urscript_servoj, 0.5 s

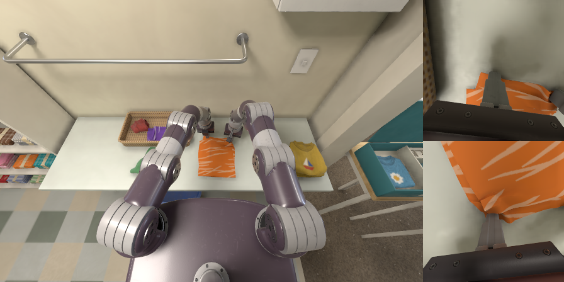R joints -7 86 -9 68 6 31 14, 571 -113 17, 4 6 -100, 21 98 7, 0. L joints -16 97 -17 56 4 38 -171, 598 26 19, 9 -7 -99, -6 -100 7, 0. Torso joints 812. Base. Head 0 57. Camera 15 0 874, 54 0 -84, 0 -100 0
servoj([-0.1240, 1.5056, -0.1520, 1.1903, 0.1057, 0.5480, 0.2430]) # right
rq_move(255) # right
servoj([-0.2769, 1.6867, -0.2938, 0.9689, 0.0747, 0.6703, -2.9813]) # left
rq_move(255) # left
set_torso([0.812])
set_base([0.000, 0.000, 0.0000])
set_head([0.0017, 1.0014])

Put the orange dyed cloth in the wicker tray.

servoj([-0.1256, 1.4355, -0.1431, 1.2590, 0.1072, 0.5396, 0.2424]) # right
rq_move(250) # right
servoj([-0.2801, 1.6044, -0.2868, 1.0729, 0.0772, 0.6412, -2.9816]) # left
rq_move(251) # left
set_base([0.000, 0.000, -0.0001])
